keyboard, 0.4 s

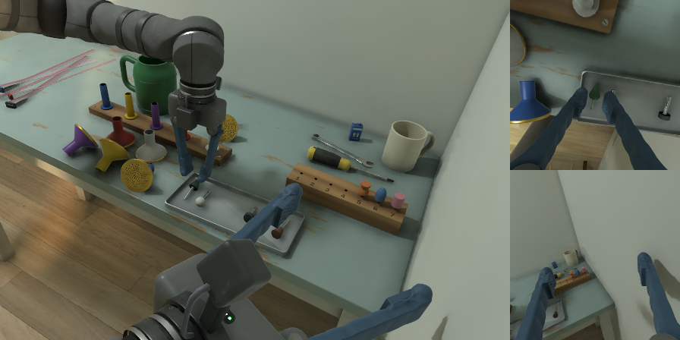R 98 263 227, 75 11 66, 66 4 -75, 124. L -83 508 618, -3 100 -8, 90 0 -43, 24. Camera 1359, 5 63 78, 100 -7 0

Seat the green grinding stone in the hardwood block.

L> d1 f7 s2
